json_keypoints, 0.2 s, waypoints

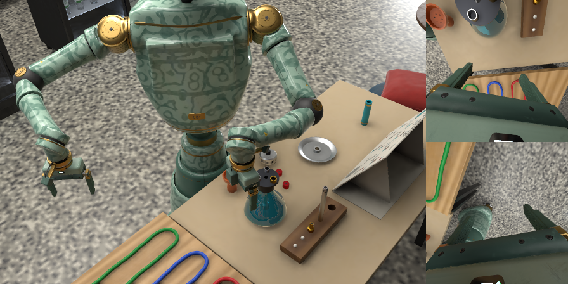R 415 -390 213, 0 0 -100, 0 -100 0, 110. L 478 138 231, 0 1 -100, 90 43 0, 102. Base. Camera 1341 94 1213, -75 -3 -67, 1 100 -6
{"right": {"points": [415.3, -390.2, 333.2, 415.2, -325.1, 213.3, 415.3, -455.1, 213.2]}, "left": {"points": [478.6, 137.6, 350.5, 533.3, 164.5, 230.4, 422.9, 112.0, 230.6]}, "base": [0.0, 0.0, 0.000]}

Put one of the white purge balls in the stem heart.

{"right": {"points": [415.3, -389.8, 332.5, 415.2, -324.9, 212.5, 415.3, -454.9, 212.6]}, "left": {"points": [489.4, 187.5, 330.5, 537.5, 225.0, 210.5, 440.2, 151.1, 210.6]}, "base": [0.1, 0.2, -0.002]}
